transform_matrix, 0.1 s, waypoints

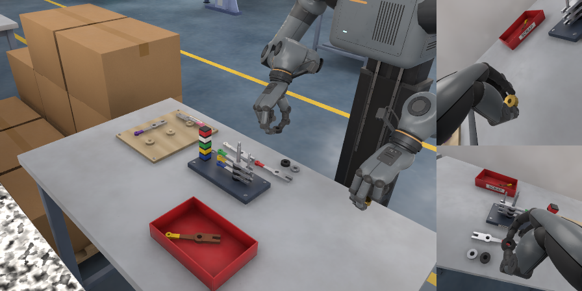R 449 -24 96, -4 33 -94, 100 -7 -7, 11, tips 17 27 108, 25 64 109, 6 44 64, -13 41 58. L 475 279 76, 1 0 -100, -100 4 -1, 21, tips 16 -27 123, 25 -65 125, 6 -64 125, -14 -42 56. Base. Camera 1130 561 619, -53 -65 -55, -78 62 2
right matrix: 0.084 0.996 -0.041 0.449 0.943 -0.066 0.326 -0.024 0.322 -0.067 -0.944 0.096; gripper: 0.011; thumb: 0.017 0.027 0.108; index: 0.025 0.064 0.109; middle: 0.006 0.044 0.064; ring: -0.013 0.041 0.058
left matrix: -0.043 -0.999 0.009 0.475 -0.999 0.043 -0.004 0.279 0.004 -0.009 -1.000 0.076; gripper: 0.021; thumb: 0.016 -0.027 0.123; index: 0.025 -0.065 0.125; middle: 0.006 -0.064 0.125; ring: -0.014 -0.042 0.056
base: 0.000 0.000 0.000

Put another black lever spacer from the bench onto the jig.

right matrix: 0.091 0.995 -0.044 0.519 0.943 -0.072 0.324 -0.016 0.319 -0.071 -0.945 0.146; gripper: 0.000; thumb: 0.018 0.029 0.106; index: 0.025 0.058 0.107; middle: 0.006 0.044 0.065; ring: -0.013 0.042 0.057
left matrix: -0.043 -0.999 0.008 0.476 -0.999 0.043 -0.004 0.279 0.004 -0.008 -1.000 0.076; gripper: 0.007; thumb: 0.018 -0.042 0.119; index: 0.025 -0.057 0.123; middle: 0.005 -0.057 0.122; ring: -0.013 -0.042 0.056
base: -0.001 0.000 0.000
